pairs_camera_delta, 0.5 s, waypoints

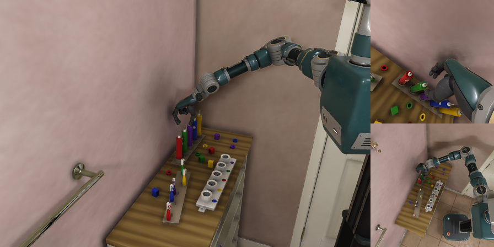R -4 -6 1445, -1 89 46, -96 -14 25, 40, tips 15 19 124, 23 74 125, 6 74 125, -10 40 66, -21 39 59. Base. Camera 1703, 1 -89 -46

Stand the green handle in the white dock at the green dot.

position x=+0 y=+31 z=+15 rotation rx=+0.2 ry=+0.3 rz=+0.0 grip=-10 thumb thumb_x=+1 thumb_y=+3 thumb_z=+0 index index_x=+0 index_y=-3 index_z=+0 middle middle_x=+0 middle_y=-2 middle_z=+0 little little_x=+0 little_y=+0 little_z=+0 | base forward=+0 left=+0 turn_left=+0.0
